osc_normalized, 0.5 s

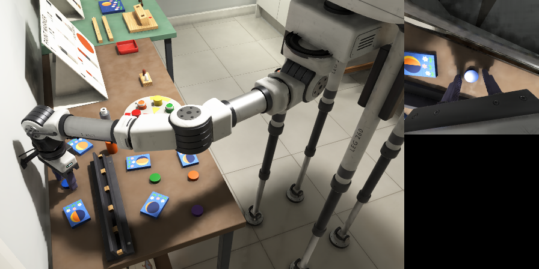R 875 -219 778, 1 0 -100, 38 -93 0, 48. Base. Camera 870 481 1534, -39 -60 -70, -84 54 1

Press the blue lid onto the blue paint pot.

[-0.003, 0.002, -0.007, 0.000, 0.000, 0.000, 0.64, 0.000, 0.000, 0.000]
